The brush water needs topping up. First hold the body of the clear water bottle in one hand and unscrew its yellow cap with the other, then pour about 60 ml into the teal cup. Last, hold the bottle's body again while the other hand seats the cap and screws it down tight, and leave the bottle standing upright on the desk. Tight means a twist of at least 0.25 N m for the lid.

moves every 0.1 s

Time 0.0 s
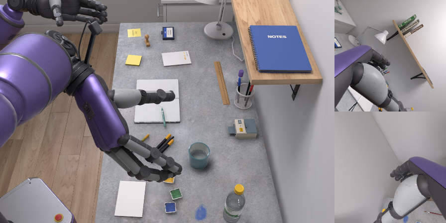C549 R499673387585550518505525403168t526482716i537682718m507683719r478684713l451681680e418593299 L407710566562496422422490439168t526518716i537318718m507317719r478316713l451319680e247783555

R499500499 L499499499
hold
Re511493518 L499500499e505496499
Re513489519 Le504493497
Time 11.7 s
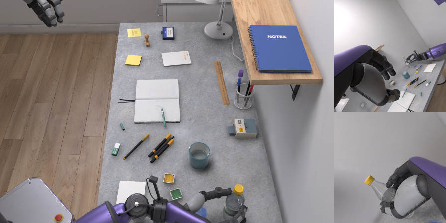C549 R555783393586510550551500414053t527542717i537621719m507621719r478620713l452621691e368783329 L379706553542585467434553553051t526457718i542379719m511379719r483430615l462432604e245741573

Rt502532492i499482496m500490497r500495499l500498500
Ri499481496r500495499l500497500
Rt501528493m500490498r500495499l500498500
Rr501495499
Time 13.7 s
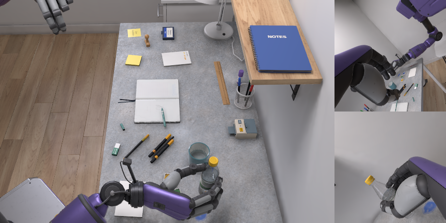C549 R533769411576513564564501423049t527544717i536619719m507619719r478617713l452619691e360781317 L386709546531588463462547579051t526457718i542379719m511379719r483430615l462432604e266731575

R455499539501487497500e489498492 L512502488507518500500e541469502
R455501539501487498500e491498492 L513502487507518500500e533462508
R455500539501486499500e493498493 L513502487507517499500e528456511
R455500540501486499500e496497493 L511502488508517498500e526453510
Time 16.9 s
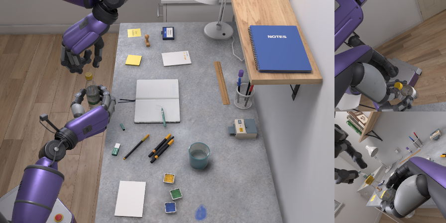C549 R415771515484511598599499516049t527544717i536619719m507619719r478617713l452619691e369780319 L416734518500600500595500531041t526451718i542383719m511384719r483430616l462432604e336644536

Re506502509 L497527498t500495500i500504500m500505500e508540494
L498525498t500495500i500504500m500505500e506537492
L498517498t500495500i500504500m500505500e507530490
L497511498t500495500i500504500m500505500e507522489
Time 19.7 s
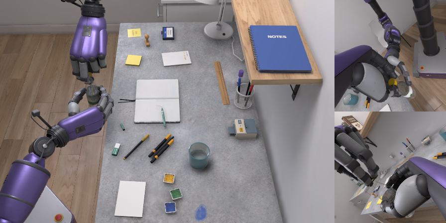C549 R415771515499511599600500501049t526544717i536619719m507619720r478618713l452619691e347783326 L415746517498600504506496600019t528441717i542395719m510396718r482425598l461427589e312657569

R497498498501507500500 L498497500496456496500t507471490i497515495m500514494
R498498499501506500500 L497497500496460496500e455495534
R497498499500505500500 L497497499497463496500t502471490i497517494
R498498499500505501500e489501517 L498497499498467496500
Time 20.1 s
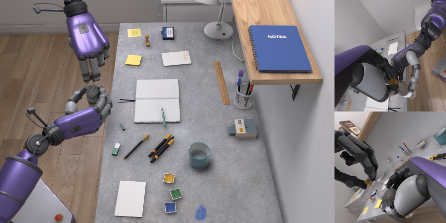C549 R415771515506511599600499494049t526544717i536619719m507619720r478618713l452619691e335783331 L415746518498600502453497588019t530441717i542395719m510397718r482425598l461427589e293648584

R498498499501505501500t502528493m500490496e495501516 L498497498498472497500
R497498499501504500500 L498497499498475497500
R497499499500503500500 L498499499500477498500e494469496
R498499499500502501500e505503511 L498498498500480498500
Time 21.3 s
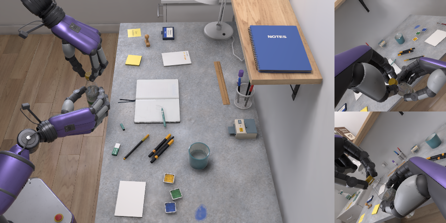C549 R415771515518510598598500482049t527543717i536619719m507619719r478617713l452619691e327782336 L414746517499600499402500519019t527440717i542395719m510396719r482425598l461427589e294593559

L498500498502489500500e507511503
R499499499500501500500 L498499498502489499500
R499499499500501500500 L498499498501490499500e503520513
Re505503510 L498499498500490500500
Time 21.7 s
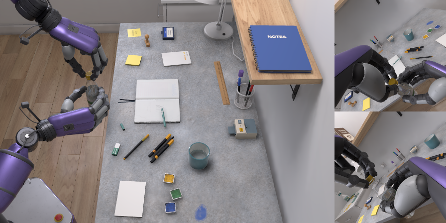C549 R415771515520511597598500480049t527543717i536619719m507619719r478617712l452619691e327782337 L415746517501600500400501502019t527440717i542395719m510396719r482425598l461427589e293598564

R498500499501502500500e506503511 L498500498500485501500
R498500499501504500500e506503513 L498500497500476500500
R497499499500504500500e505502514 L498499498501469500500
R497499500500504500500e506503515 L499498498501464500500
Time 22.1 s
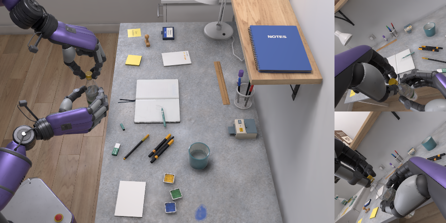C549 R414771515524511596597500476049t527543717i536619719m507619719r478617712l452619691e327782339 L414746517501600499405501469019t527440717i542395719m510396719r482425598l461427589e297601562

R498499500501505500500e506503517 L500499497501460501500
R498500499501505500500e507504516 L500500497501459502500
R497500500500505500500e508503516 L500499497502461502500e539527478
R497499500500505500500e509503516 L500499498502463502500e536552497
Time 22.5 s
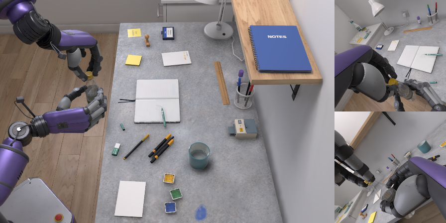C549 R414771515534511594594499466049t527543717i536619719m507618719r478617712l452619691e327783342 L415745516502600499447500415019t527441717i542395719m510396719r482425598l461427589e311603550

R497500501500504500500e509503515 L500500499501463502500e534567504
R498501501501504500500e509504515 L500501499500463503500e532574503
R498500499501504500500e509503515 L500500498500463502500e530569496
R498500500501504500500e509503515 L499500498500464502500
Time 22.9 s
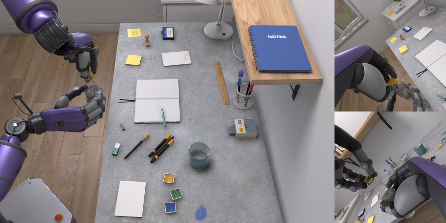C549 R414771515540511591592499460049t527543717i536619719m507618719r478617712l452619691e328784346 L415745517502600500495500400019t527441717i542395719m510396719r482425598l461427589e323629551

R498499500501503500500e512503515 L499500498500469501500t501472490e522544485
R498498500501502500500e514503513 L500501498500477501500e516550493
Re511503510 L499500499500488501500e509540498
L498498499e503525502
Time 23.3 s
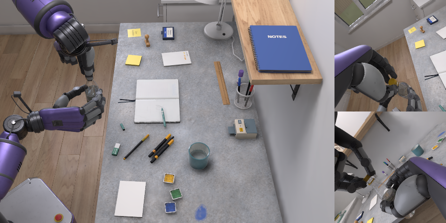C549 R414772515544510589590500456049t527543717i536619719m507618719r478617712l452619691e331784348 L415744517500600500532500405019t527440717i542395719m510396719r482425598l461427589e330644547

L498497498
R499497499500500500500
L499501499500500500500
L499500499
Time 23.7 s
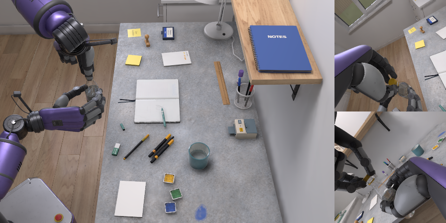C549 R414771515543511589590500456049t527543717i536619719m507618719r478617712l452619691e331784348 L415744517500600500531500405019t527440717i542395719m510396719r482425598l461427589e330646548

hold
L498493498t502473491i496515495
L499486499t502474492m500513494
R499499499 L499475499
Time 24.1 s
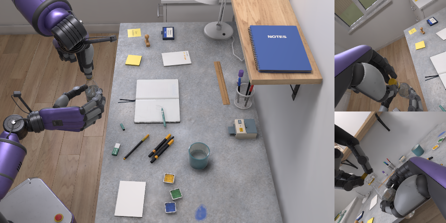C549 R414771515543511589590500456049t527543717i536619719m507618719r478617712l452619691e331784348 L415741517501600500531500405019t527441717i542395719m510396719r482425598l461427589e329645548

L499467498
L499469498t501475492i497514495m500512494
L499480499e500492497
L499491499
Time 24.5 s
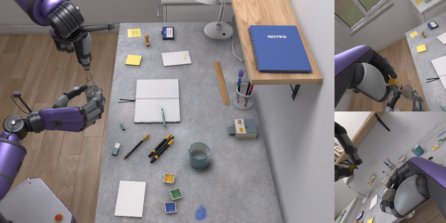C549 R414771515543510589590500456049t527543717i536619719m507618719r478617712l452619691e331784348 L415729517501600500531500405019t526441717i541395719m510396719r482425598l461427589e328638548

hold
hold
hold
hold
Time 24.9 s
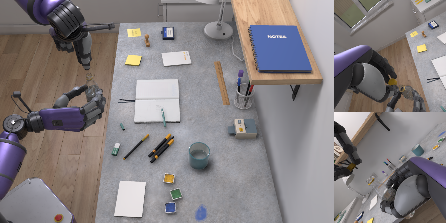C549 R414771515543511589590500456049t527543717i536619719m507618719r478617712l452619691e331784348 L415729517500600500531500405019t526441717i541395719m510396718r482425598l461427589e328638548

L499499499
R502498497t499528493i500482495e512502506
R507498492500501499500e525504503
R515498485500502499500e541506498
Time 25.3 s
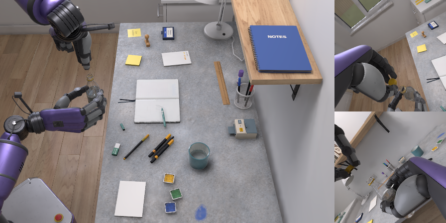C549 R415771514544510589589500455049t526543717i536618719m507618719r478617713l452619691e335785347 L415729517500600500531500405019t526441717i541395719m510396718r482425598l461427589e328638548

R525499477500504500500e547505493
R533499471500505500500e536502491
R536498468500505500500e522500489
R536498466499505500500e515500490
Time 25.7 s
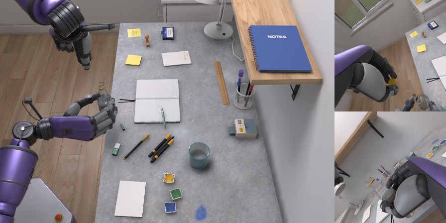C549 R431771501551511585586500449049t526543717i537618719m507618719r478617713l452619691e348786340 L415729517500600500531500405019t526441717i541395719m510396718r482425598l461427589e328638548

R537497465499506499500e513500492
R537498466499507499500e512500495
R536498466499508500500e511500498
R536497466497508500500e513500500
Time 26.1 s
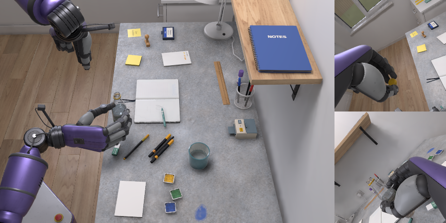C549 R448771486557513581582499442049t526543717i537618719m507618719r478617713l452619691e353785332 L415729517500600500531500405019t526441717i541395719m510396718r482425598l461427589e328638548

R537495467495508501500t502528493i499483495r500496499e531499498
R538494467492508503500e536499500
R538492468489507504500e526500505
R536492468486507504500e510502512
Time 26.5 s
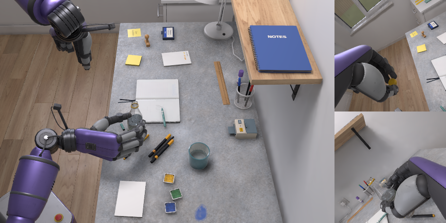C549 R465770472563527573576495436049t526543717i536618719m507618719r478617713l452619691e364783327 L415729517500600500531500405019t526441717i541395719m510396718r482425598l461427589e328638548

R535492469485507504500e506503519
R533494471484507504500e513503522
R532495472484507504500e521503523
R531496474484507504500e525502524
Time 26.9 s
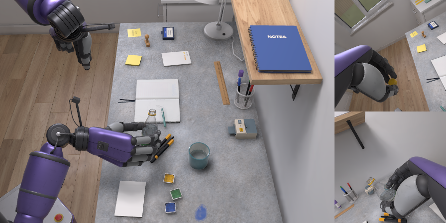C549 R480769458565548559572484433049t526543717i536618719m507618719r478617713l452619691e368783330 L415729517500600500531500405019t526441717i541395719m510396718r482425598l461427589e328638548

R530497476484506504500e527500524
R529498477483506503500e529499524
R529500477483505503500e530498522
R529502477483504504500e532497519
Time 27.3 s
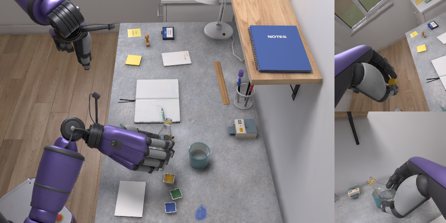C549 R494771448565564541569472434049t526543717i536618719m507618719r478617713l452619691e379783335 L415729517501600500531500405019t526441717i541395719m510396718r482425598l461427589e328638548

R530502477484503505500e534495516
R531503476484502506500e535493513
R532504475483501506500e536490509
R532505475484500506500e534490507
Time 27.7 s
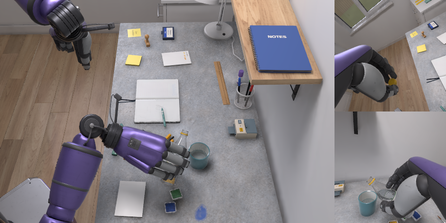C549 R508775436559578521571463440049t526543717i536618719m507618719r478617713l452619691e392779336 L415729517501600500531500405019t526441717i541395719m510396718r482425598l461427589e328638548

R530505476486500505500e531490506
R523504481489500504500e526491506
R516501487493501502500e519494507
R508500492496501501500
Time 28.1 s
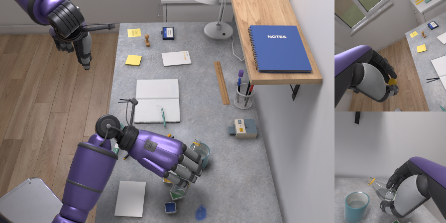C549 R517777429554584511574460446049t527543717i536618719m507618719r478617713l452619691e402776335 L415729517500600500531500405019t526441717i541395719m510396718r482425598l461427589e328638548

hold
hold
hold
hold
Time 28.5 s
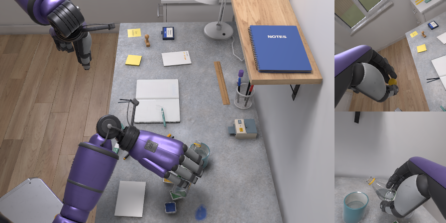C549 R517778428553584510574459446049t527543717i536618719m507618719r478617713l452619691e402776335 L415729517500600500531500405019t526441717i541395719m510396718r482425598l461427589e328638548

R499504501493500503500
R499510503487500505500
R499512505485500506500
R498512503486500507500
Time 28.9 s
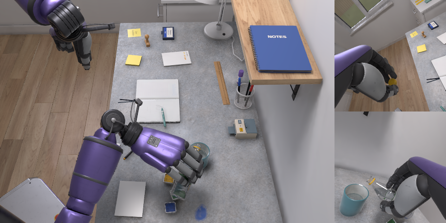C549 R517782429549587496576456452049t527543717i536618719m507618719r478617713l452619691e406775341 L415729517500600500531500405019t526441717i541395719m510396718r482425598l461427589e328638548

R499505502486500508500t502533491i500482496m501490497l500497500e512497532 Lt500476492
R499497502487499507500e505500537
R499494502492499505500e500502531
R498496501497500502500e496503522
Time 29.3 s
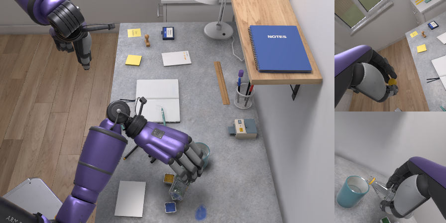C549 R516783428540589479580455460049t527543717i536619719m507618719r478616713l452616691e407775352 L415729517500600500531500405019t525441717i541395719m510395719r482425598l461427589e328638548

R499497499499500500500e494503517
Re494503515
R499498500
hold
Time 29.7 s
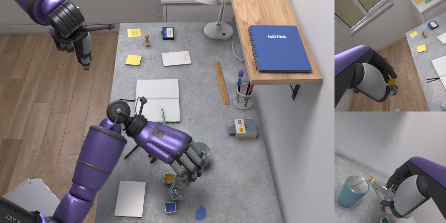C549 R516783429540589479580455460049t528543717i536619719m507618719r478616713l452616691e404777355 L415729517500600500531500405019t525441717i541395719m510395719r482425598l461427589e328638548

hold
hold
R499498499499500500500
hold
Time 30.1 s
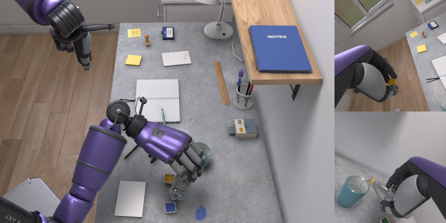C549 R516783428540589479580455461049t528543717i536619719m507618719r478616713l452616691e404777355 L415729517500600500531500405019t525441717i541395719m510395719r482425598l461427589e328638548

hold
hold
Re498500513
R499497500e494502516
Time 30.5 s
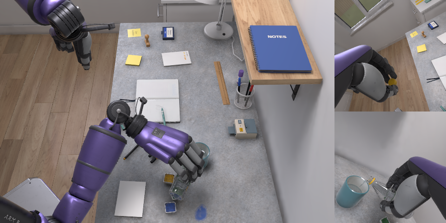C549 R517783428540589479580455461049t528543717i536619719m507618719r478616713l452616691e403777355 L415729517500600500531500405019t525441717i541395719m510395719r482425598l461427589e328638548

R499497500499500500500e494503517
Re495502517
R498498500499500500500
hold
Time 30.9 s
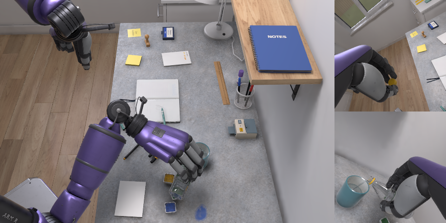C549 R516783429539589478580455461049t528543717i536619719m507618719r478616713l452616691e400778359 L415729517500600500531500405019t525441717i541395719m510395719r482425598l461427589e328638548

R499498499
hold
hold
hold
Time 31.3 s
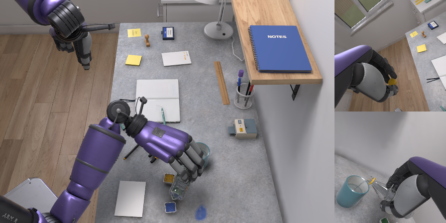C549 R516783429540589478580455461049t528543717i536619719m507618719r478616713l452616691e400778359 L415729517500600500531500405019t525441717i541395719m510395719r482425598l461427589e328638548

hold
hold
Lt502476492
hold
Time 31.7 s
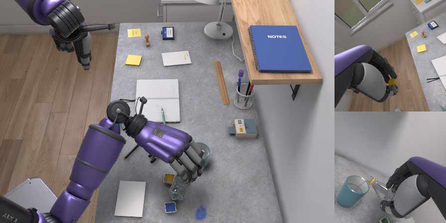C549 R516783429540589478580455461049t528543717i536619719m507618719r478616713l452616691e400778359 L415729517500600500531500405019t525441717i541395719m510395719r482425598l461427589e328638548

hold
R499497499499500501500
R499496500498500501500
hold
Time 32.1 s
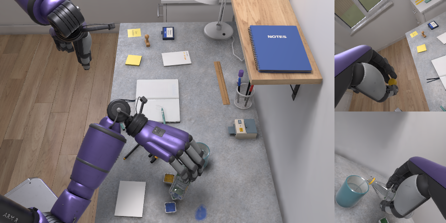C549 R516783429539589477581455462049t528543717i536619719m507618719r478616713l452616691e400778359 L415729517500600500531500405019t526441717i541395719m510395719r482425598l461427589e328638548

R499497500499500501500
hold
R499498499499500500500
hold
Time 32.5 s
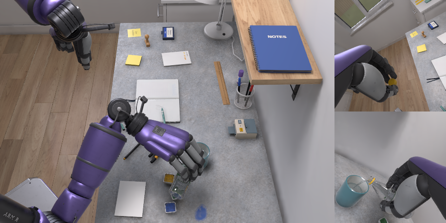C549 R516782429538589476581455462049t528543717i536619719m507618719r478616713l452616691e401778360 L415729517500600500531500405019t526441717i541395719m510395719r482425598l461427589e328638548

hold
hold
hold
hold
